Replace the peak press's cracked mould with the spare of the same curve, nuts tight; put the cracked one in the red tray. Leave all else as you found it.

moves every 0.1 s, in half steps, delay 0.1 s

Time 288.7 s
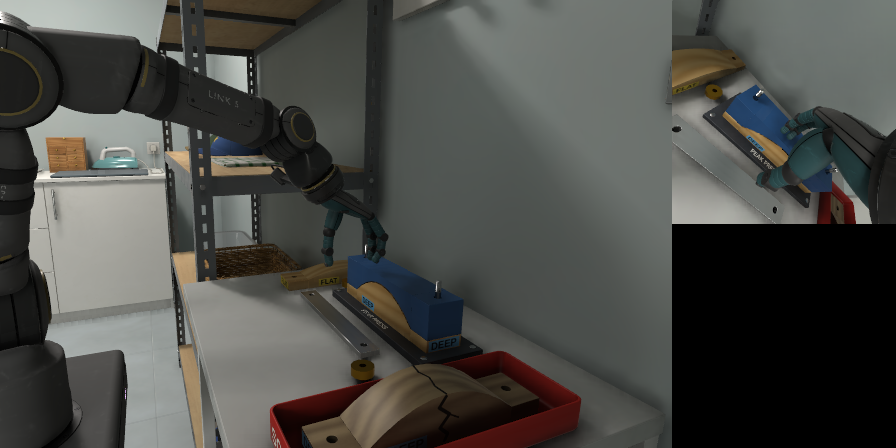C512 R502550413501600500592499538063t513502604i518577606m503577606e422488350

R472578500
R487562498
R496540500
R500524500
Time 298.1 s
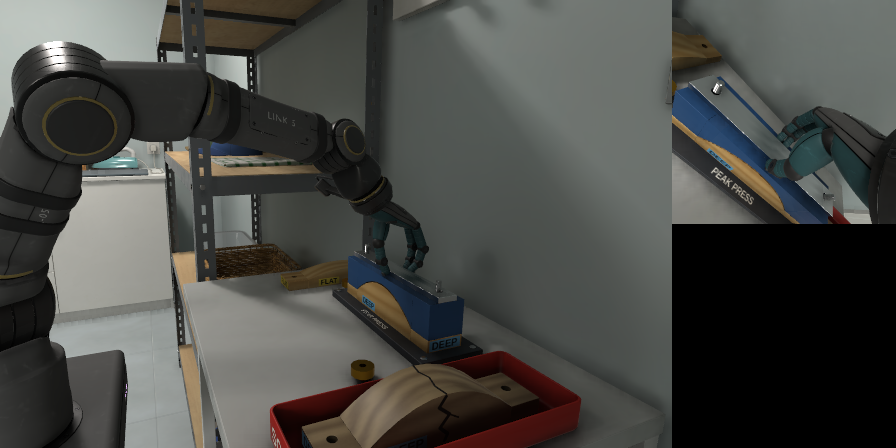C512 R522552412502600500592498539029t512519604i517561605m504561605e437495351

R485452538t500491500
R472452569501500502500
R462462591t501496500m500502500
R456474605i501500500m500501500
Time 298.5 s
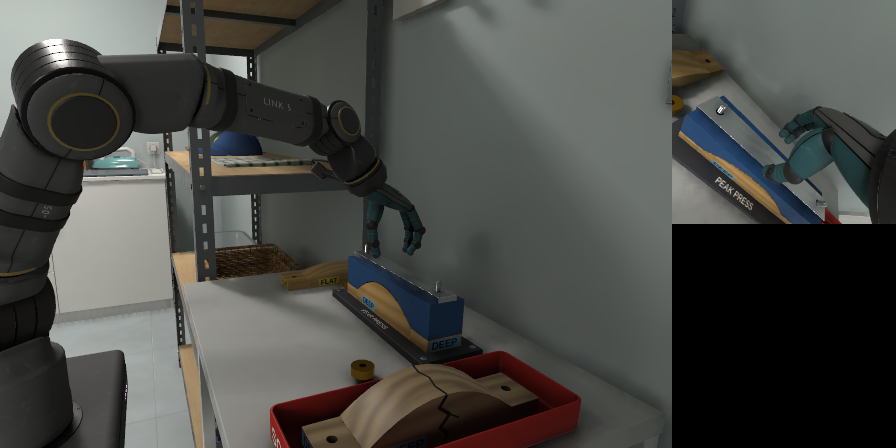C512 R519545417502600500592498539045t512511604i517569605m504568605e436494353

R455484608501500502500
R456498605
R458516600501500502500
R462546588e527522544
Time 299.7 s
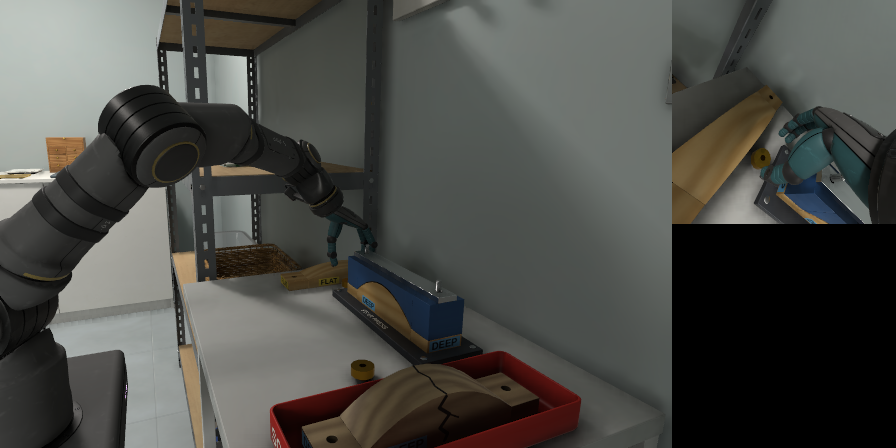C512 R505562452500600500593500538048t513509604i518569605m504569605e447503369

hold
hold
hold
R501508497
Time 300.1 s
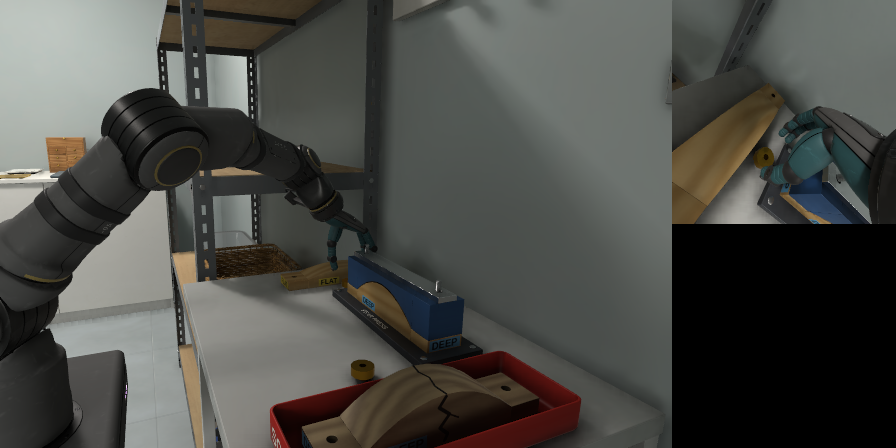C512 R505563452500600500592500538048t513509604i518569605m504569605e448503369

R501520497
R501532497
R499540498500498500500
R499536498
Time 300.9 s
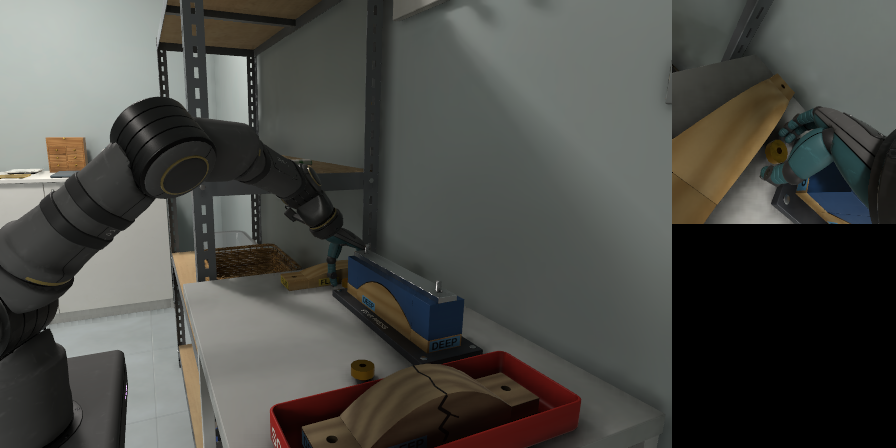C512 R505571451500600500592500539048t513509604i518569605m504569605e450506369

hold
Rt500504500i500497500m500497500
Rt500509500i500491500m500491500
Rt500513500i500488500m500488500
Rt500511500i500488500m500488500
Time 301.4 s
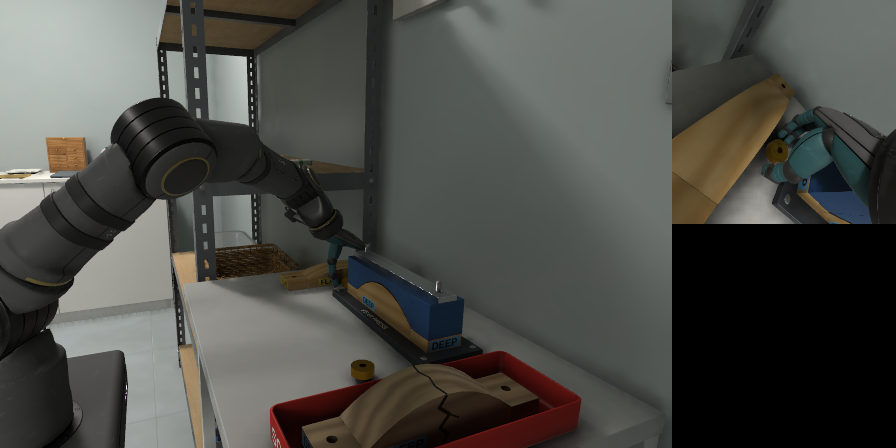C512 R505571451500600500592500539037t513514604i518564605m504564605e450506369

Rt500510500m500494500
Rt500499500i499500500m500494500
Rt500504499i499497499m500498499
Rt501510497i499493498m500497498
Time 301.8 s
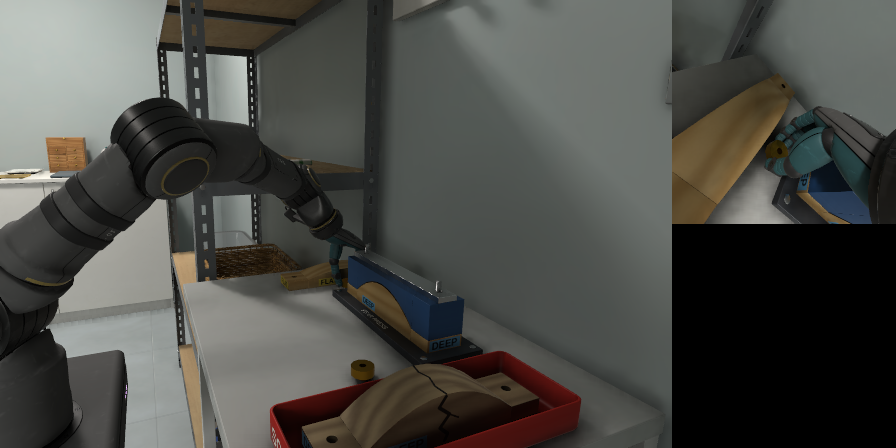C512 R505571451500600500592500539025t513519605i518557605m504556606e450506369

R500498500t501514496i500492498m500497498
R500486500t500510497i500494498
R500472500t500511497i500492498m500495498
R502446496
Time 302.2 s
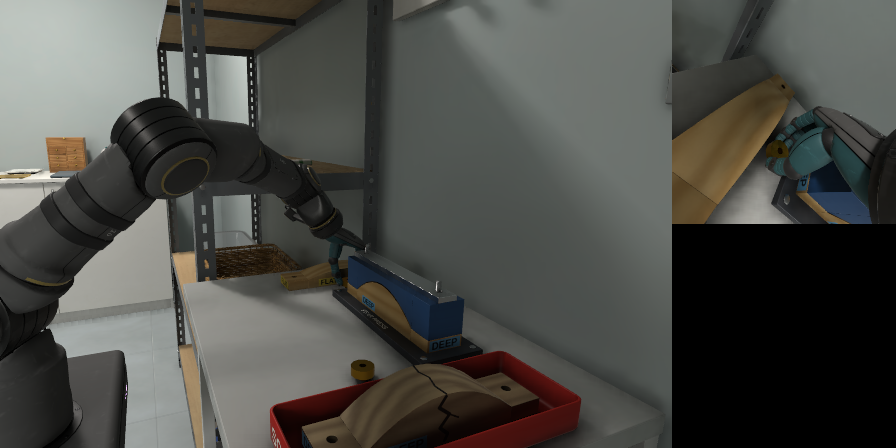C512 R504570451500600500592500539022t513521604i518556605m503556605e450505369

R505422493
R509400483t501513497m500495499
R512388473t501514497i499491498m500494499
R518392455t501516496i499490497m501494498
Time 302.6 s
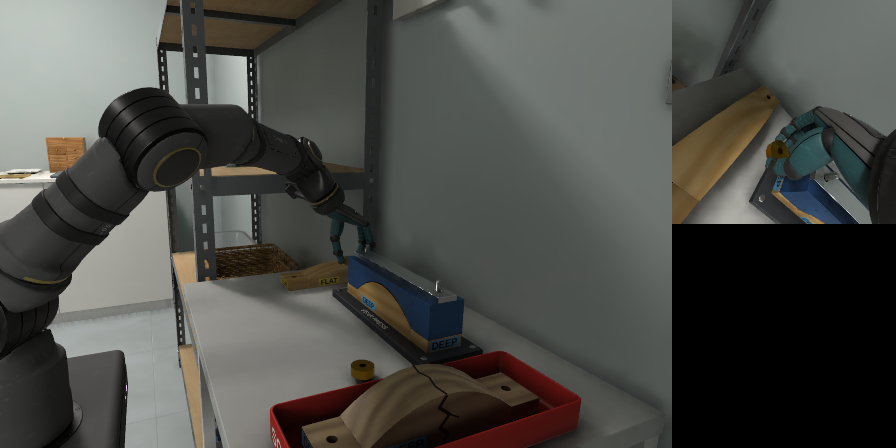C512 R505557450500600500592500539022t513521604i518556605m503556605e448503367

R527402441
R530428435
R529454438m500494498
R521482456
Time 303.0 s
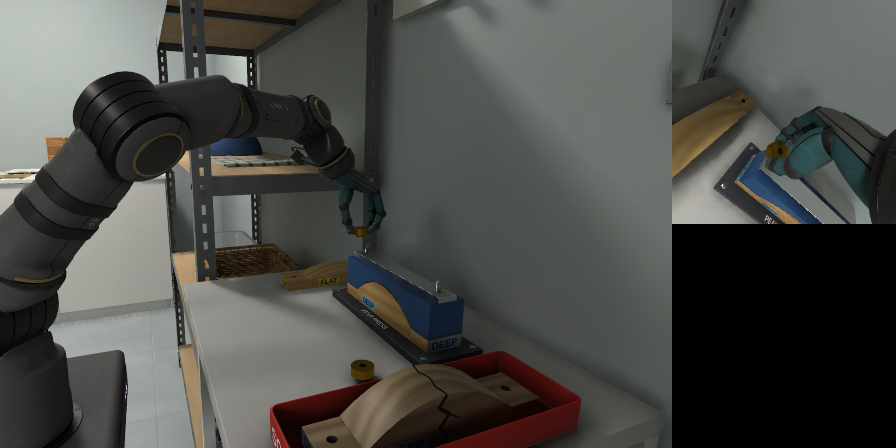C512 R509542441500600500592500539022t513521604i517555605m504556605e445500362

R513500474
R506510487
R503514494
R501512497
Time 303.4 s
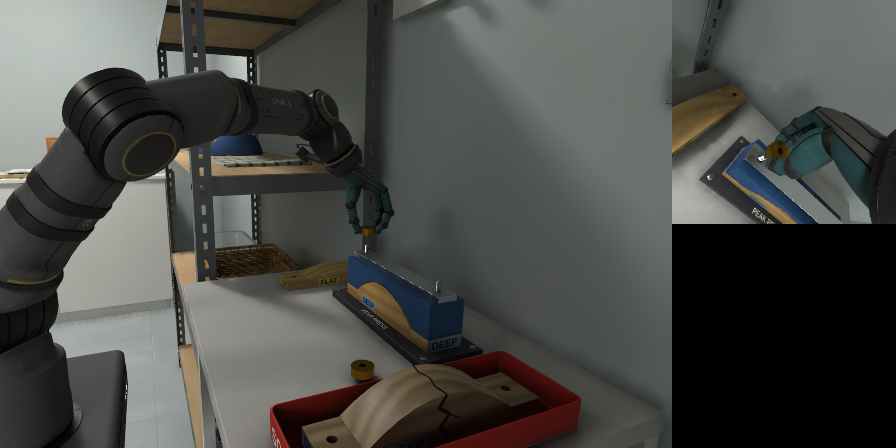C512 R512542436500600500592500539022t513521604i517555605m503556605e444500359

R500510500
hold
hold
hold
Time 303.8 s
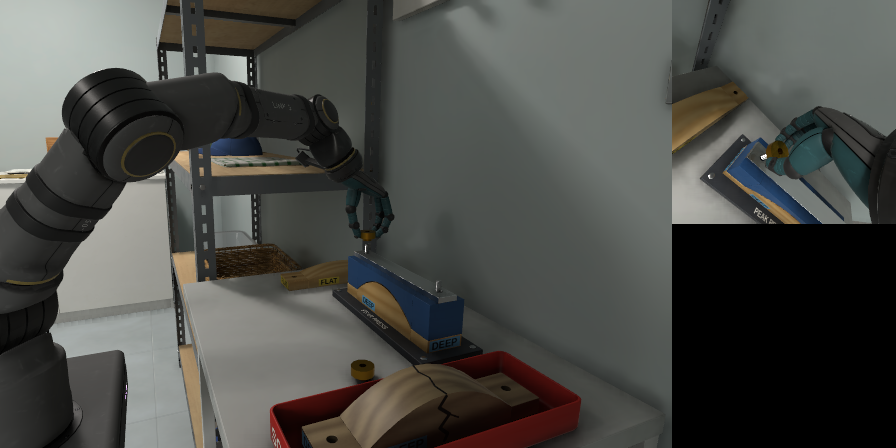C512 R512544436500600500592500539022t513521604i517555605m503556605e444500358

hold
R500500500
R500504500502502499500
R501508502
R501512502
R501514502
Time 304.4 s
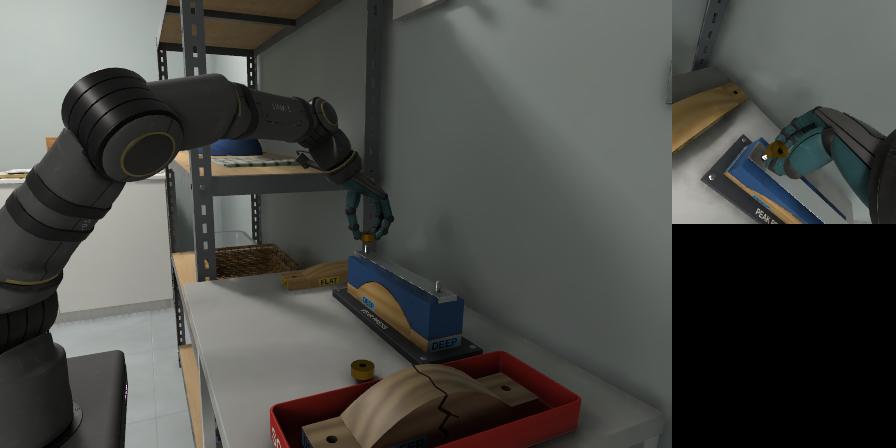C512 R512545436500600500592500538022t513521604i517555605m503556605e444500358

R500518500
R499516498t500515496
R499514498
hold
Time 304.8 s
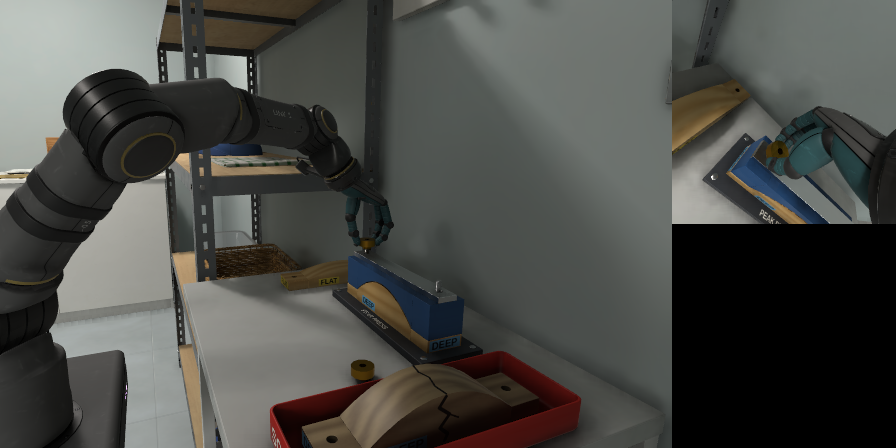C512 R512547436500600501592499538022t513521604i517555605m503556605e445500358

hold
R500500500
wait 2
Rt500508498i500495499m500497499
Rt501500500i500500501m500499500
Rt500499500i500501500m500501500
Rt500499500i500501500m500502500
Rt500498500i500502499m500502500
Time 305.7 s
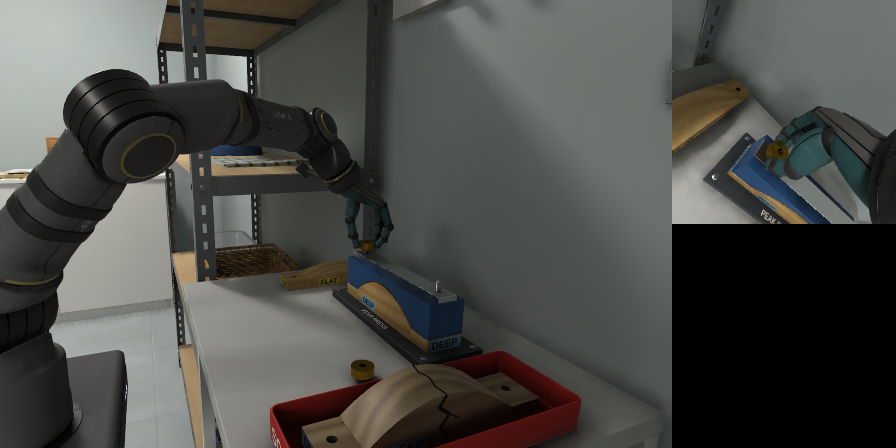C512 R512548437500600501592499538025t512520604i518557605m503558606e445500358

Rt500497500i500503500m500503500
Rt500492500i500509500m500509500
Rt500490500i500511500m500511499
hold
hold
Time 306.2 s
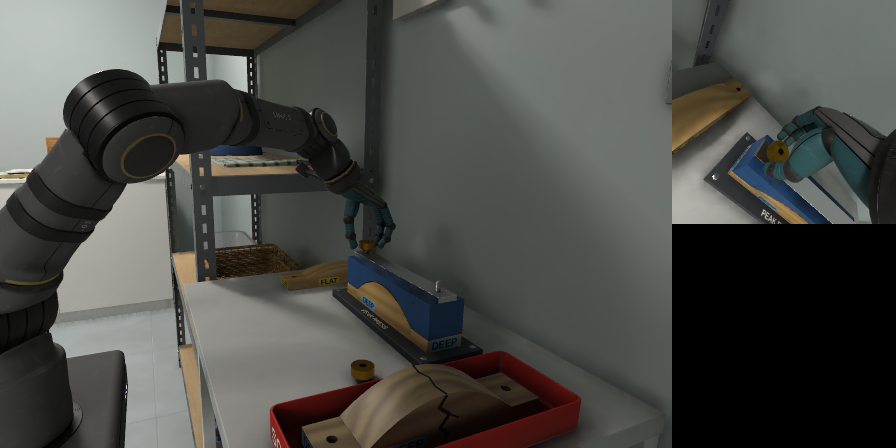C512 R512548437500600501592499538040t512513604i518565605m503566606e445500358

hold
hold
R490500510t501500500
R471498530
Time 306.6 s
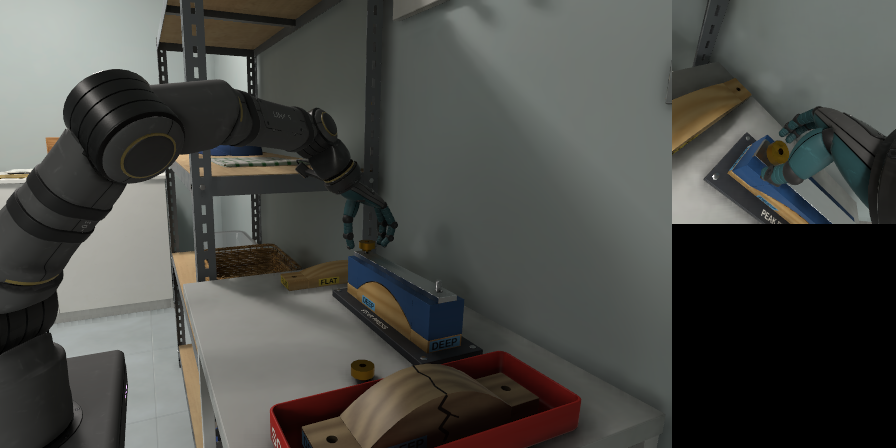C512 R512548437500600501592499538048t512509604i518569605m503570605e445500358

R463498528
R471498502
R490500466
R510500441
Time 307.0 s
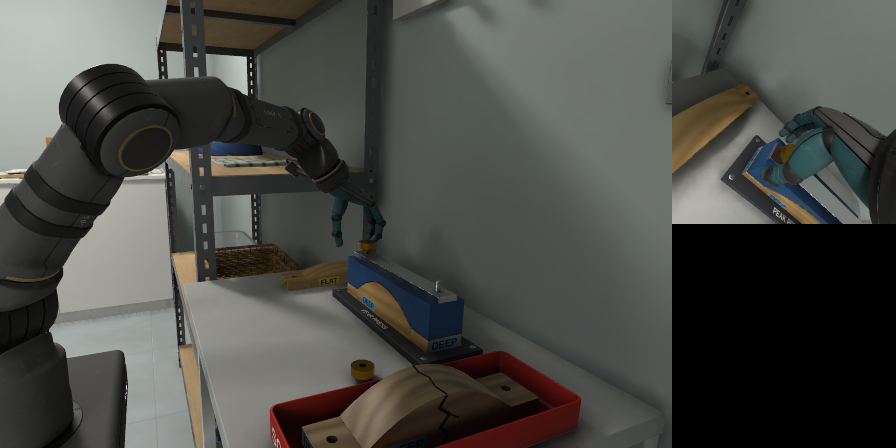C512 R507548439501600501592499538048t513509604i518569605m503570605e443499360

R514500432m500499500
R508500433m500494500
R490500446498502501500i499495500
R472500470i499491500m500499500
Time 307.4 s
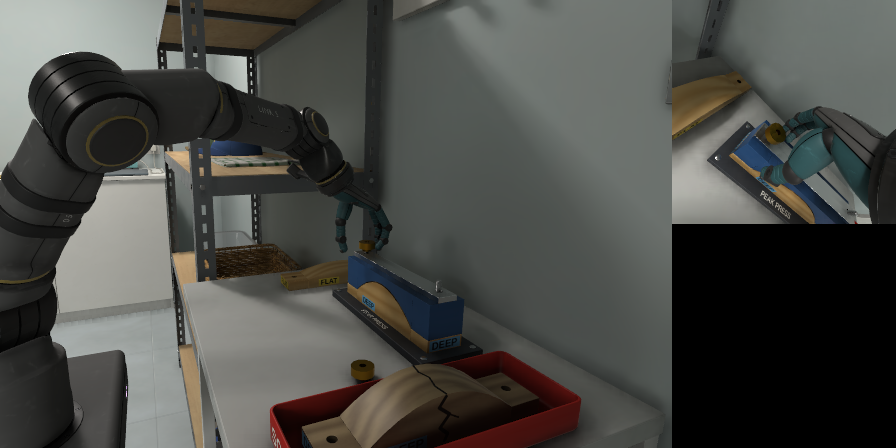C512 R508548429501600501592499538051t513509604i518576605m503570605e440497353

R459500500i500492500
R452500529
R459500553
R473500570i501500501
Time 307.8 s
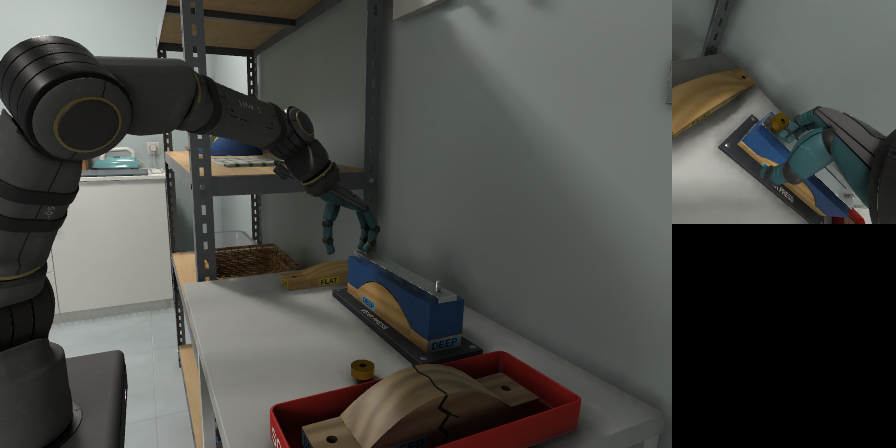C512 R502548429500600500593499537046t513509604i517565605m503570605e435494351

R497500568i501502500
R518504556i500503500m501506501
R535506529m501508502
R543504494
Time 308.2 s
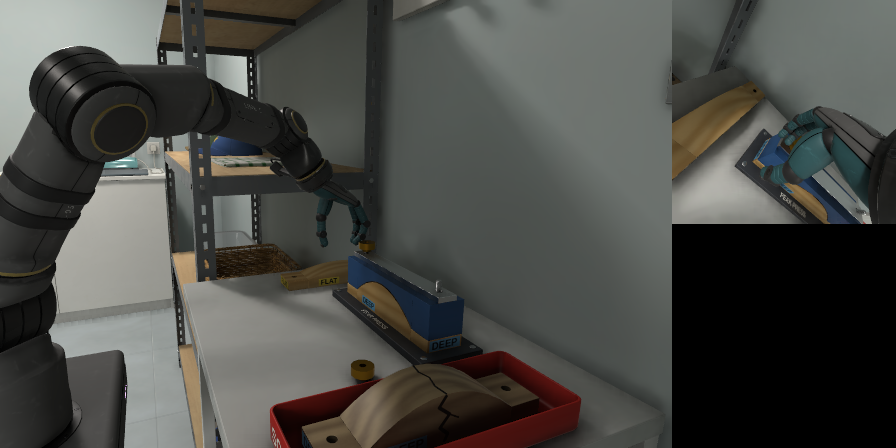C512 R501548439500600500593500538046t513509604i518568605m503568605e438495358

R540498468i500501500m501501500
R536498443
R528500431
R513500430m498493499
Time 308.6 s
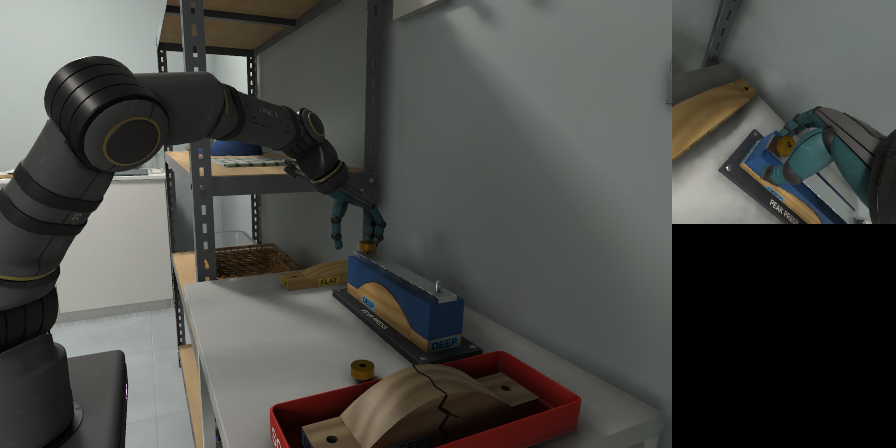C512 R507548435500600500592500538052t513509604i518572605m505575606e441497357

R490500446m498494499
R471500468i499492500m499498500
R457500501i500494500
R453500531i500496500m500501500
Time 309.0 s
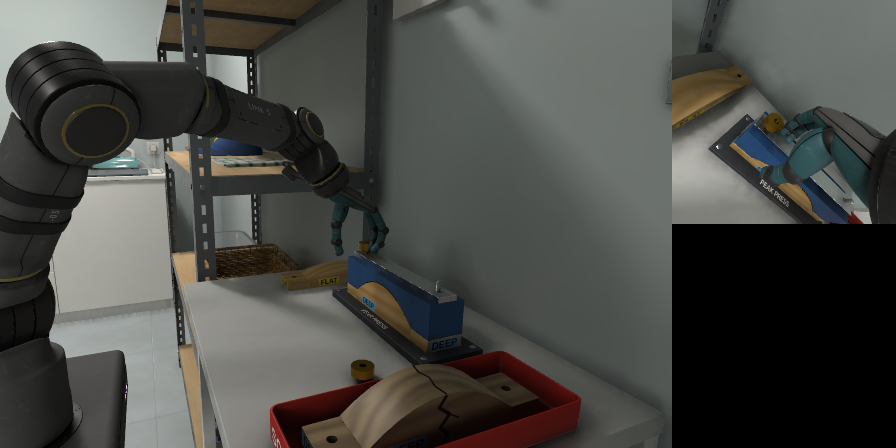C512 R506549427500600500593499538048t513509604i517570605m503569605e437495351

R460498555m500501500
R474500572
R496500569
R518504556i501503500
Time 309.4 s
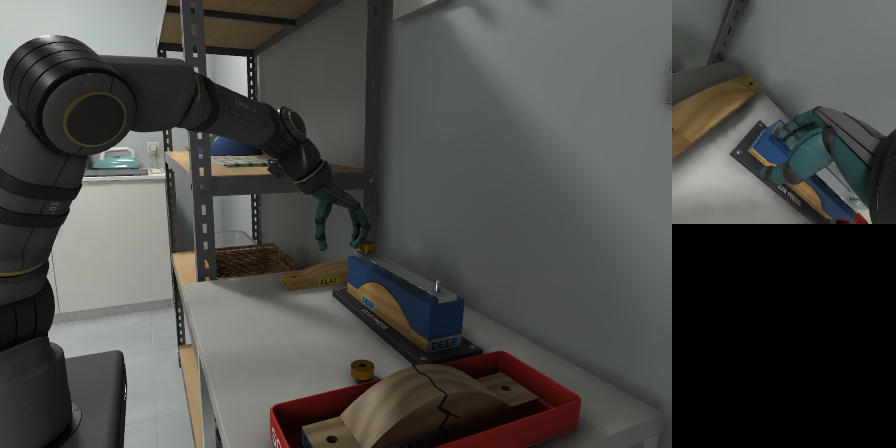C512 R499548435501600500593499537044t513509604i517566605m502564604e435493355

R534506527i500503500m502507502
R543502494m501505501
R540498466m500501500
R536498443
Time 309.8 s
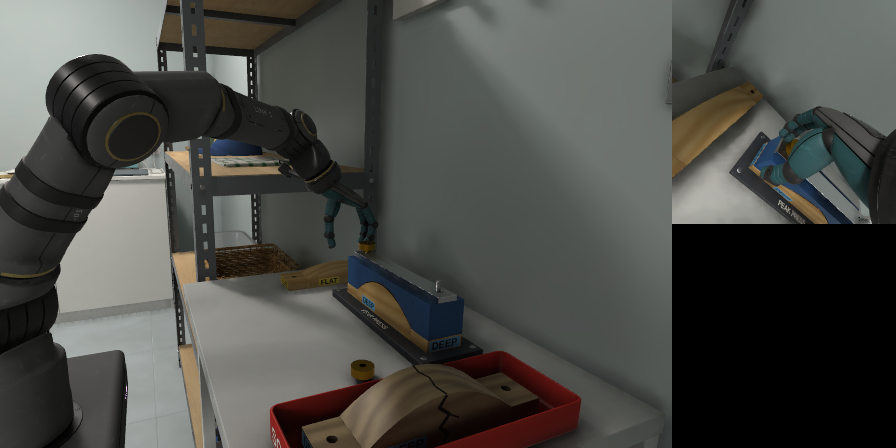C512 R504549439500600500593500538049t513509604i518569605m505571606e440497360

R528500431m498497499
R512500431
R490500446m499494499
R469500469i499492500m500499500
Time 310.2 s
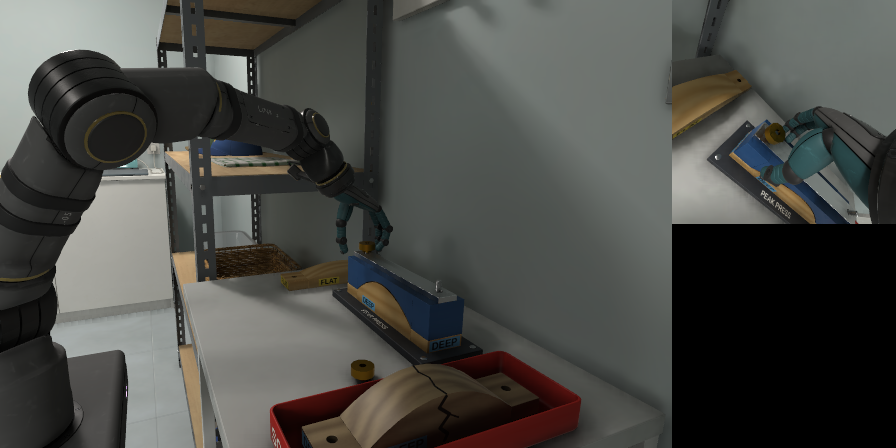C512 R508549428500600500593500538050t513509604i518573605m503569605e438496352

R457500501
R453500531
R462500554
R473500570i502501501
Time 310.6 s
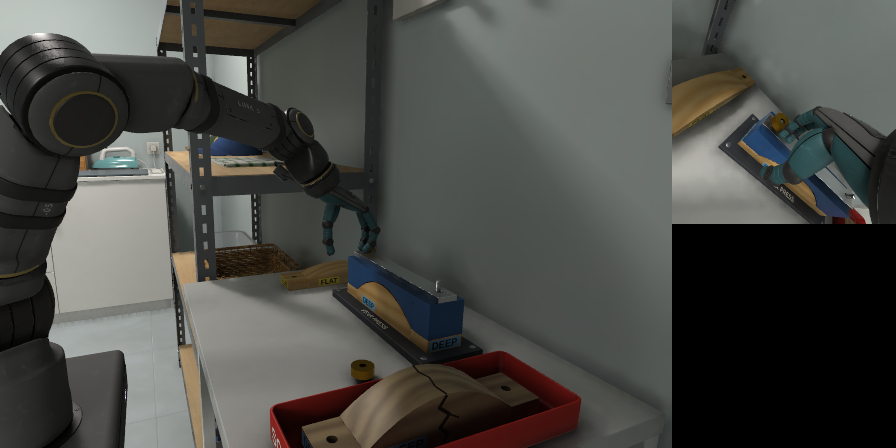C512 R502549429500600500593499537046t513509604i516566605m503569605e434493352

R496500569i502504501
R516504557m501506502
R544504525i500501500m501508502
R574502488
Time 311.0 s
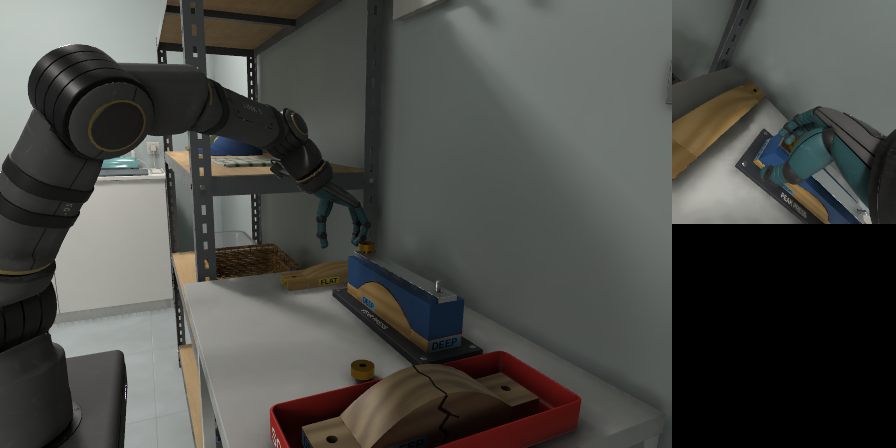C512 R501549440500600500593500538047t513509604i518569606m503568605e437494359

R576500471m501501500
R554500474
Rm500499500
hold
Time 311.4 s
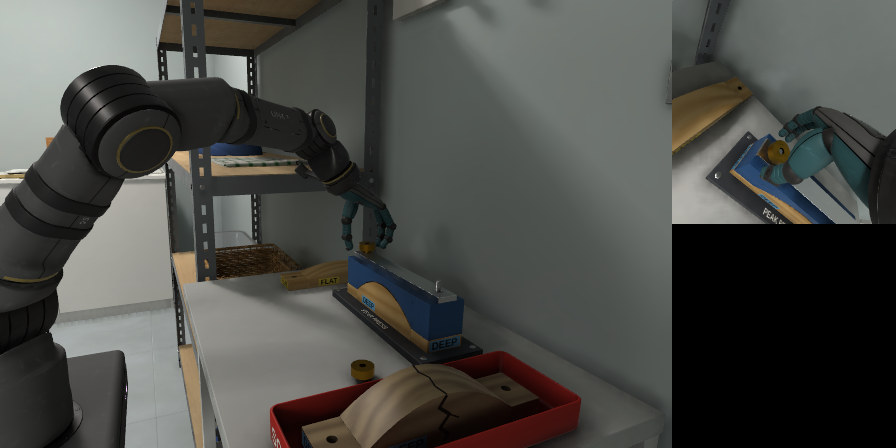C512 R511549436500600500593500538048t513509604i518569606m504571605e444499359

Rm499499500
hold
R497500502
R480500521
R462500538
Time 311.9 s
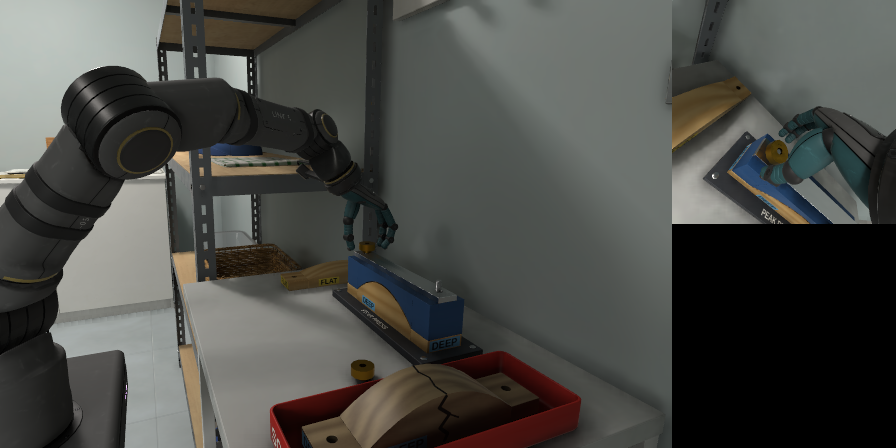C512 R511549437500600500593500538048t513509604i518569606m503570605e444499359

R463500521
R479500487
R502500451
R514500435
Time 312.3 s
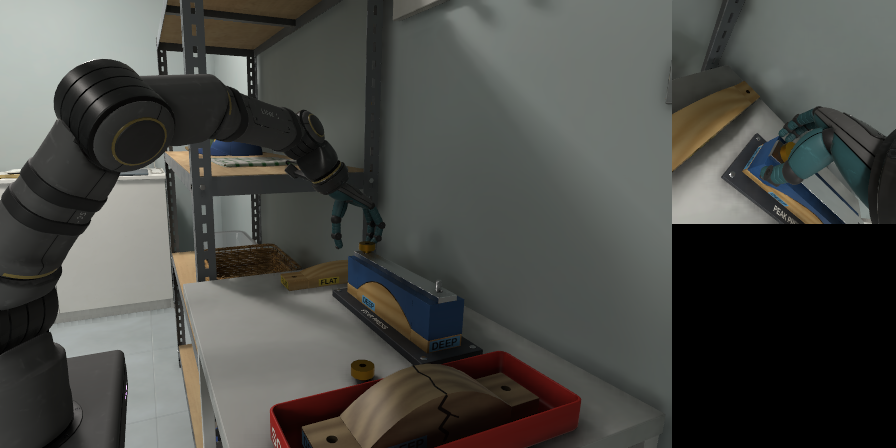C512 R507549438501600500593499538050t513509604i518569606m504573606e441497359

R512500431
R501500437m500494499
R480500456i498493500
R463500484i499491500m500499500
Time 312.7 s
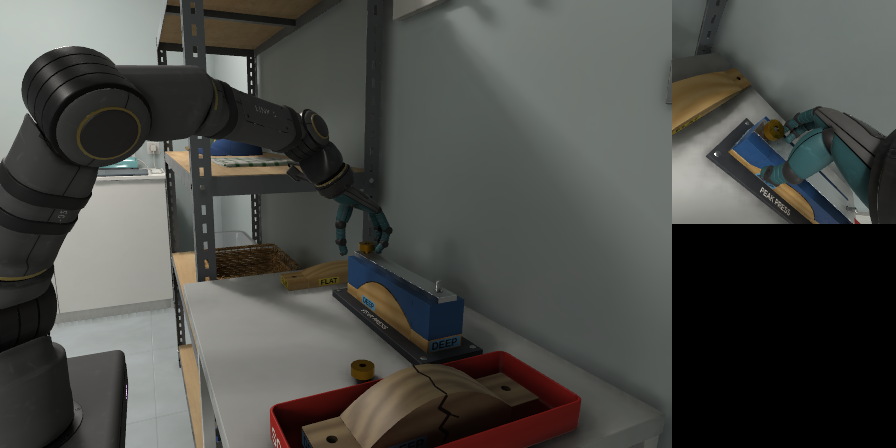C512 R508549428500600500593499538050t513509604i518574605m503569605e438496353

R454500517i500495500m500501500
R455500542
R467500563i501500500
R483500572
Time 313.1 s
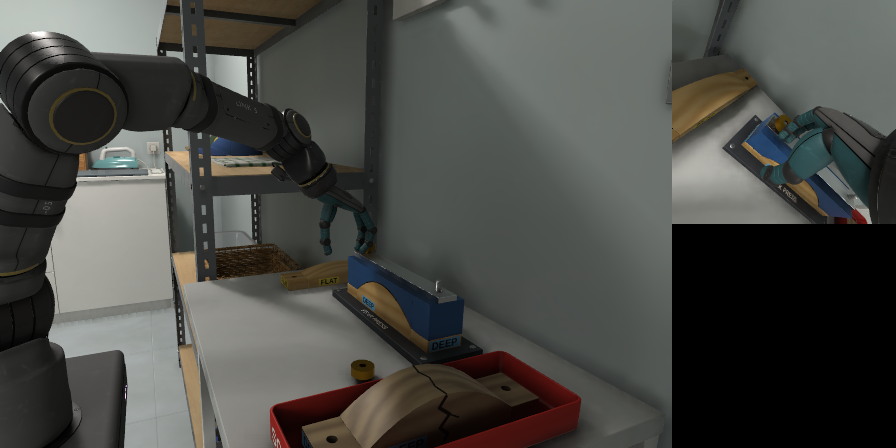C512 R501549430501600500593499537046t513509604i517565605m503569605e434493353

R507502565i501503500
R528504546m501507502
R543504510i500502500m501507502
R545500482
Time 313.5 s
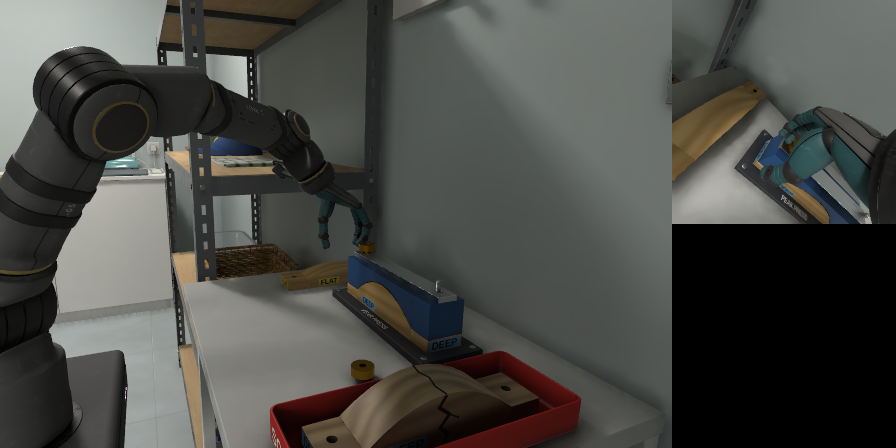C512 R503549440500600500593500538048t513509604i518569605m503570606e439496360

R538500458m500500499
R532500443m499500499
R519500436
R510500441m498494499
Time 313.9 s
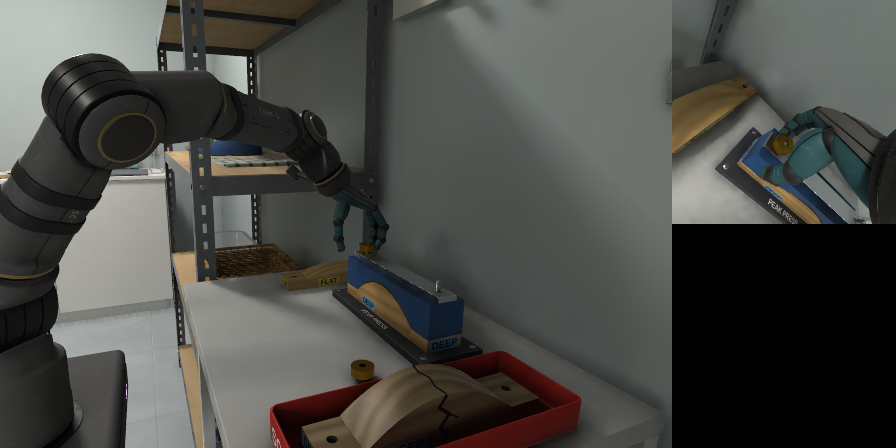C512 R508549434500600500592500538052t513509604i519573605m504573605e440497357

R520498463i499494500m499497500
R533498493i499492500
R529500534i500497500
R507502565
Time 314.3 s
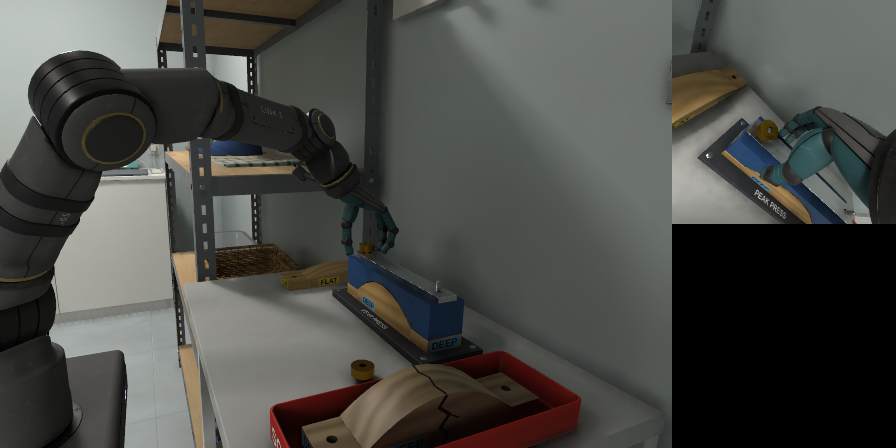C512 R512549429500600500593500538047t513509604i518569605m503569605e440497354

R475500574i500501500m501501500
R456498560
R462498522
R482500485
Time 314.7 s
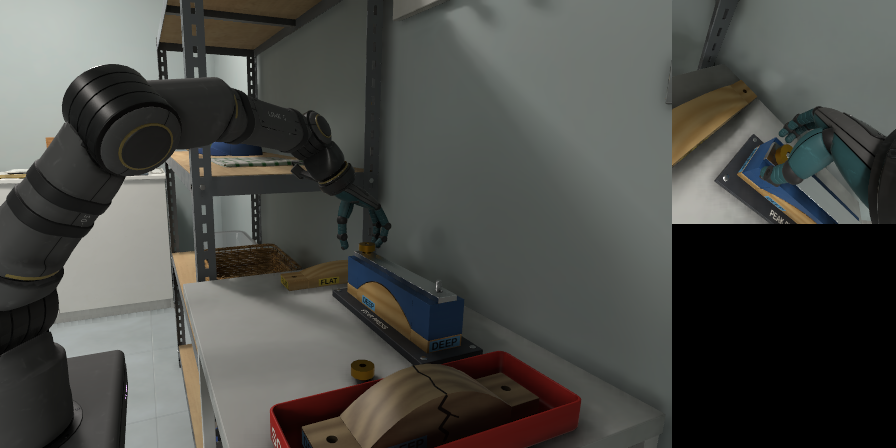C512 R507549440500600500593500538048t513509604i518569605m504570605e442498361

R503500457
R514500444
R511500439m499497500
R508500440
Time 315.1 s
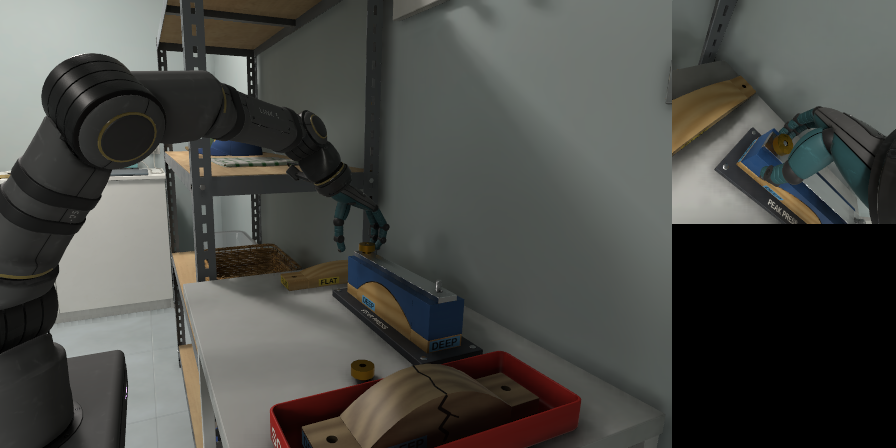C512 R508549433501600500592499538052t513509604i519574605m504572605e440496356

R519500461m499497500
R535500492i499492500m500499500
R528500530i500496500
R512500553i500499500
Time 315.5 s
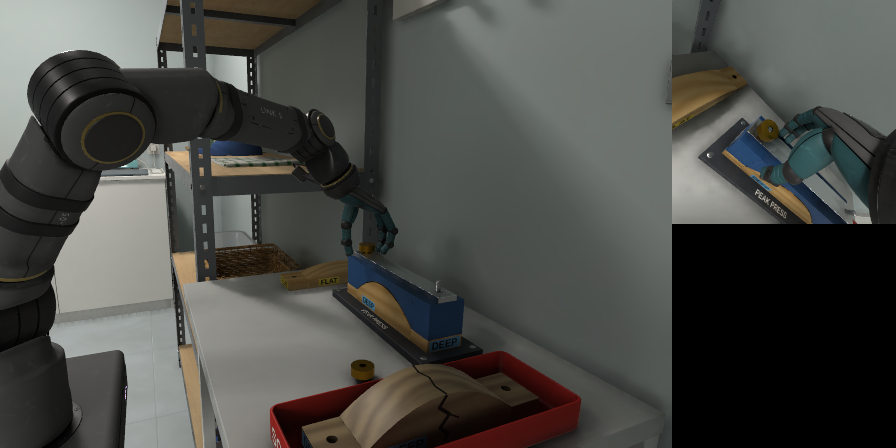C512 R512549429500600500593500538048t513509604i518569605m503569605e440497354

R497500548i500501500
R495498528
hold
hold
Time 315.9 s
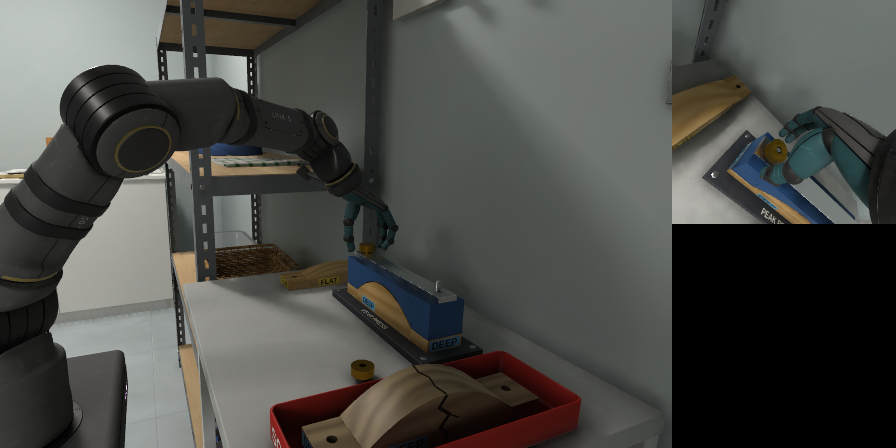C512 R512549436500600500593500538048t513509604i518569605m504569605e443499359

hold
R481500523
R462500538
R464500522
R481500488
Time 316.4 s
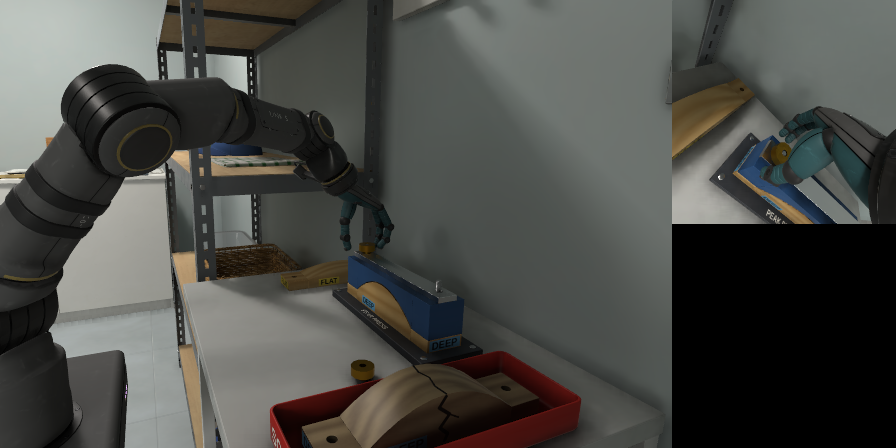C512 R509549439500600500593500538048t513509604i518569605m504569605e443499361

R502498455
R511500443
R510500437
R508500440
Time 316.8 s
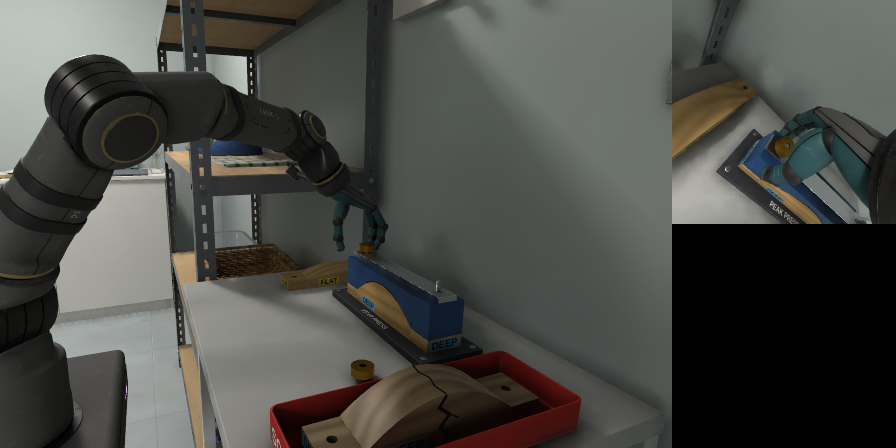C512 R508549434501600500592499538051t513509604i518573605m504573606e440496356

R520500463i499494500
R534498495i499492500
R530500536i500497500
R509500564
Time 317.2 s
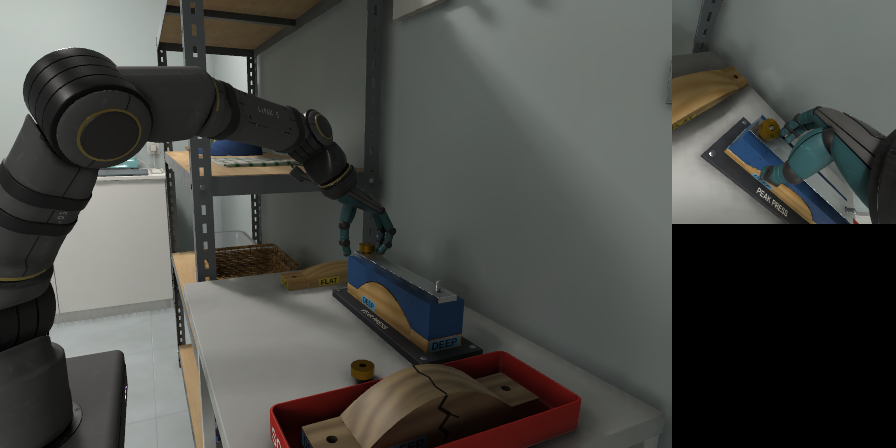C512 R511549429500600500593500538048t513509604i518569605m504569605e440497354

R476500571i500501500
R456500560
R462500522
R482500485
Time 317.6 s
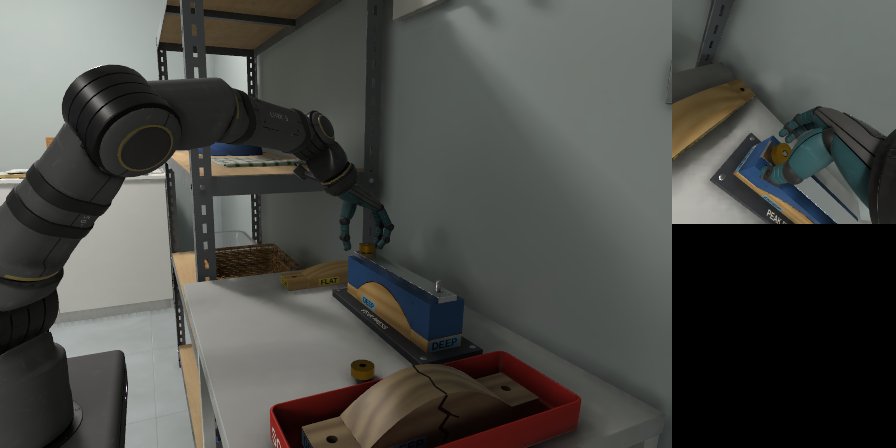C512 R509549439500600500593500538048t513509604i518569605m504569605e443499361

R505498456
R514498444
R511500439
R508500440
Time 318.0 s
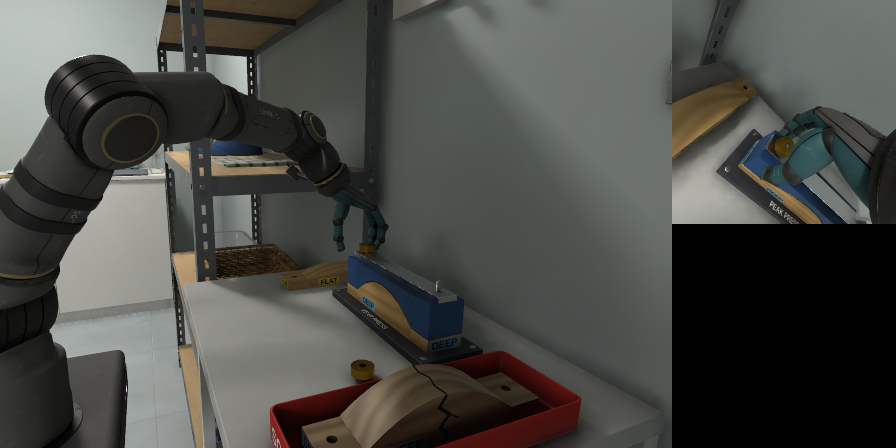C512 R508549435501600500592499538050t513509604i518570605m504573606e440497358

R520500459m499496499
R535498492i499492501m500499500
R528500530i500496500
R510500554i500499500
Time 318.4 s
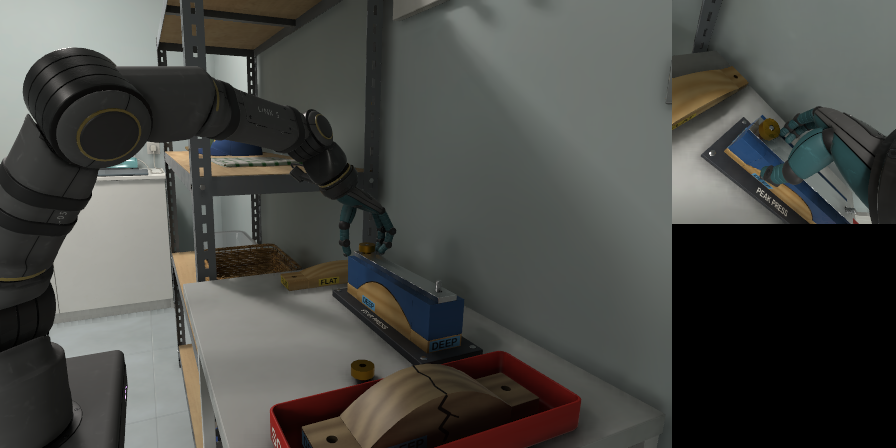C512 R511549429500600500593500538048t513509604i518570605m503569605e440497354

R497500548i500501500
R495498528
hold
hold
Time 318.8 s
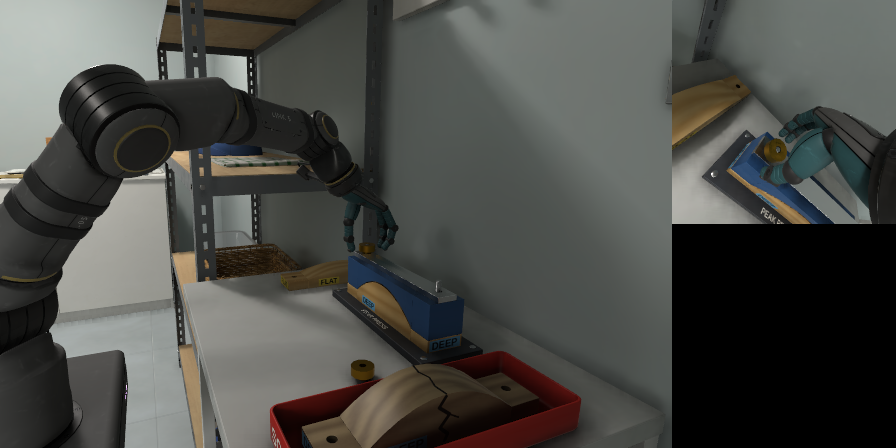C512 R512549436500600500593500538048t513509604i518569605m504569605e443499359

hold
R500500500500468500500t500505500i500495500m500495500
R498500501500436500500
R499500498500408500500t500505500i500495500m500495500
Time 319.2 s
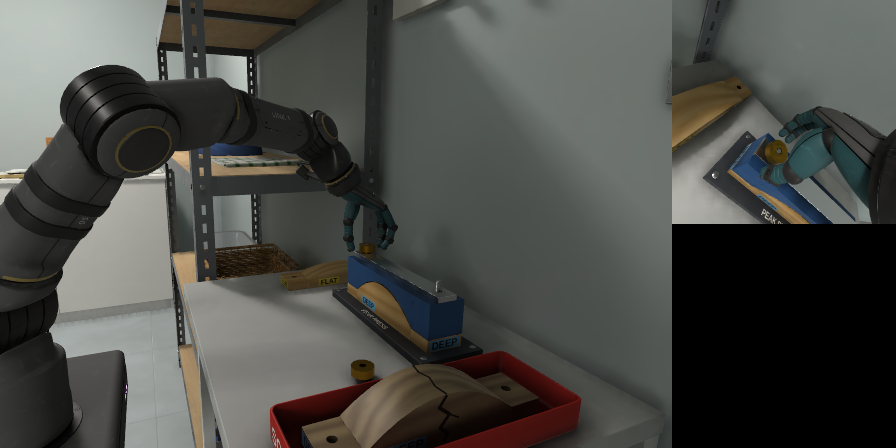C512 R512549436500600500591500541046t513510604i518569605m504568605e444499359

R501498497502398499500t500504500i500495500m500495500
R501498497502408499500t500504500i500495500m500495500
R501498497502428499500t500504500i500495500m500495500
R502498499500456500500t500504500i500495500m500495500
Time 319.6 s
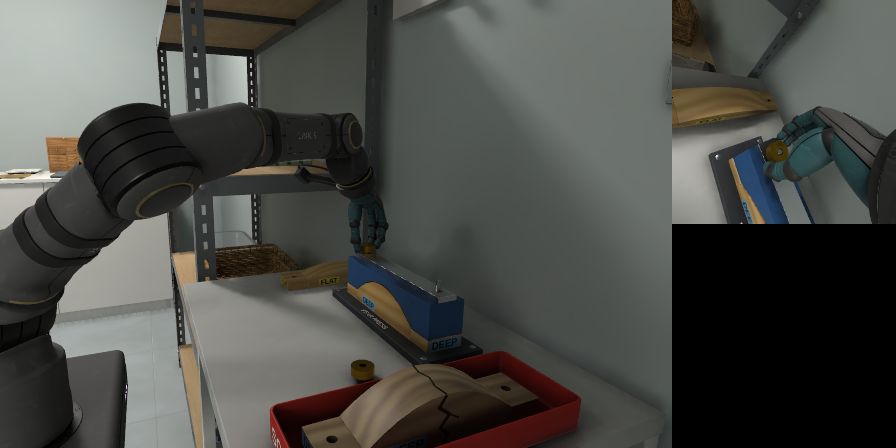C512 R511549436500600500557500582034t513515604i518562605m504562605e452510350

Rt500504500i500495500m500495500
Rt499504500i500495500m500495500
R500500500500500500500t499504500i500494500m500495500
R500500500500516500500t500504499i500496499m500499499
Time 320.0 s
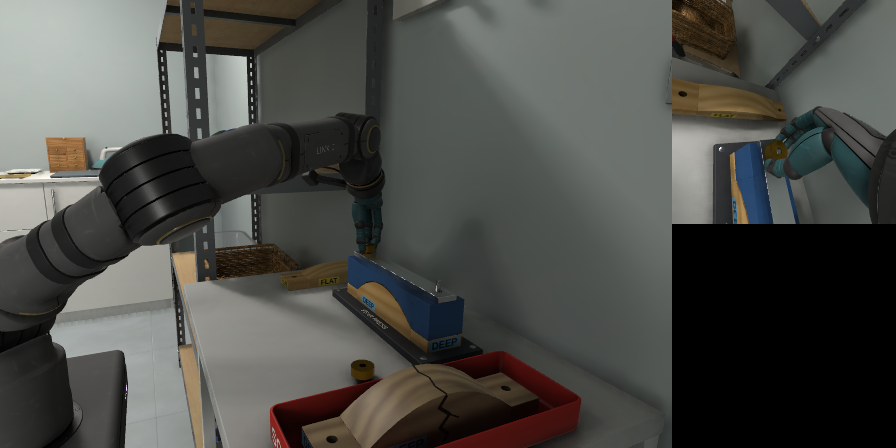C512 R512549436500600500540500592025t513519605i518557606m504556605e456515350

R499500498500534500500t501515496i500490497m500496498
R499500498500554500500t502524492i499485494m500493497
R500500500500568500500t503526491i499484494m500491497e460446514
R502500499500578500500t504526491i499483494m500489496
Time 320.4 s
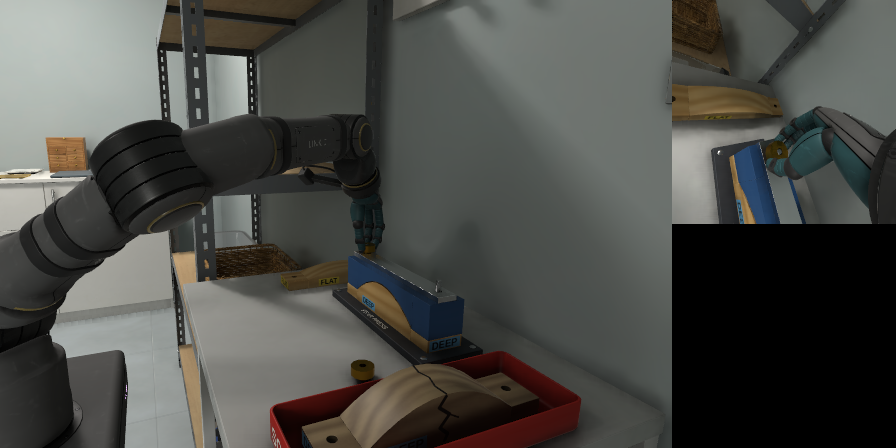C512 R511549436500600500554500584021t512521604i518555605m504556605e453511350

R502498499500580500500
R502498499500572500500
R502498499502560499500
R502498499502538499500
